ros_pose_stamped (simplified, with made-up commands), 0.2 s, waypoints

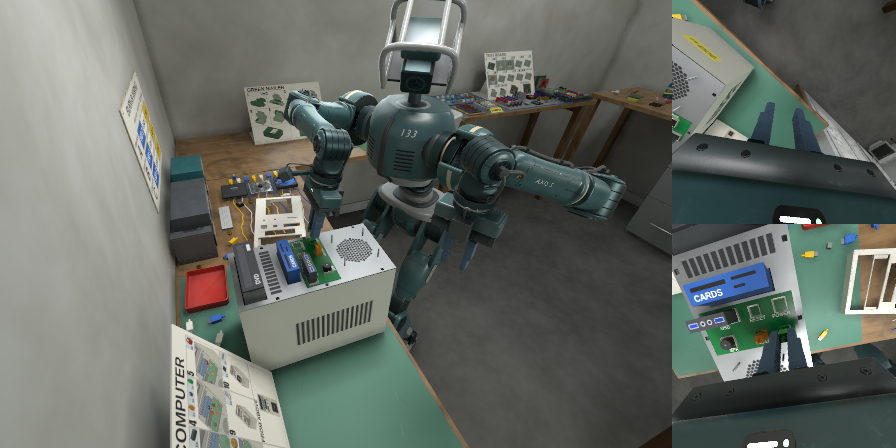R 508 97 282, 19 -8 -98, -38 -92 0, 11. L 400 390 326, 0 0 -100, -14 99 0, 27. Base. Camera 892 563 759, -56 -57 -60, -72 69 2
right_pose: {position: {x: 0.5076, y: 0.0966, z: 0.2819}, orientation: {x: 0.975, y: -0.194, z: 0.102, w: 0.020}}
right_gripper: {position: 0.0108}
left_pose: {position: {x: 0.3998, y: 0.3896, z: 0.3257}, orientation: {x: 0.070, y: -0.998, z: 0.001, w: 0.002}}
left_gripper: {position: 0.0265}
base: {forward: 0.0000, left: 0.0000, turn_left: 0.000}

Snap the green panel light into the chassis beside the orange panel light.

right_pose: {position: {x: 0.5065, y: 0.0955, z: 0.2699}, orientation: {x: 0.976, y: -0.190, z: 0.102, w: 0.020}}
right_gripper: {position: 0.0000}
left_pose: {position: {x: 0.3998, y: 0.3897, z: 0.3257}, orientation: {x: 0.070, y: -0.998, z: 0.001, w: 0.002}}
base: {forward: 0.0000, left: -0.0002, turn_left: 0.000}
